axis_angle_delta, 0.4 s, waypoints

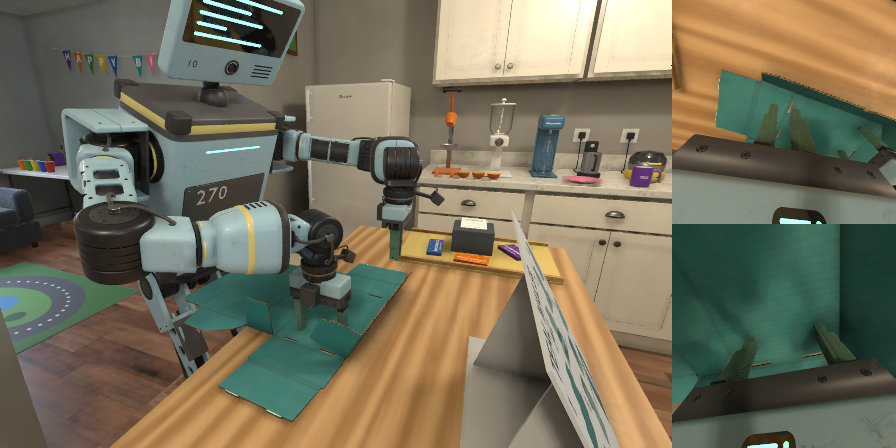R 503 -128 865, 0 0 -100, 100 9 0, 80. L 555 101 963, -1 -1 -100, 22 -98 1, 18. Base. Camera 860 -606 1274, -53 79 -30, 83 55 -1

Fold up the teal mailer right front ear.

right position: 0.1 0.0 -1.6; rotation: 0.64 0.77 0.00 0.2
left position: 6.2 2.0 -4.8; rotation: 0.00 0.09 -1.00 6.0; gripper: 0.0
